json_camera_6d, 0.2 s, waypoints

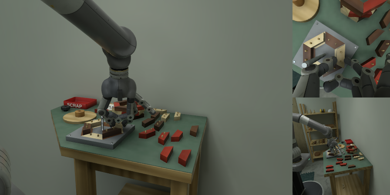R -96 84 794, -6 87 49, 99 -3 16, 19, tips 0 -24 175, 30 126 155, 0 18 178, -30 -25 119. Camera 336, 1 -97 -25
{"arm": {"position": [-0.096, 0.084, 0.794], "rotation": [-0.154, -0.490, 0.858, 0.987, -0.026, 0.162], "gripper": 0.019, "thumb": [0.000, -0.024, 0.175], "index": [0.030, 0.126, 0.155], "middle": [0.000, 0.018, 0.178], "ring": [-0.030, -0.025, 0.119]}}

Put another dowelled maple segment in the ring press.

{"arm": {"position": [-0.097, 0.088, 0.795], "rotation": [-0.155, -0.490, 0.858, 0.986, -0.027, 0.163], "gripper": 0.003, "thumb": [0.000, -0.014, 0.171], "index": [0.030, 0.127, 0.156], "middle": [0.000, 0.004, 0.173], "ring": [-0.030, -0.025, 0.119]}}
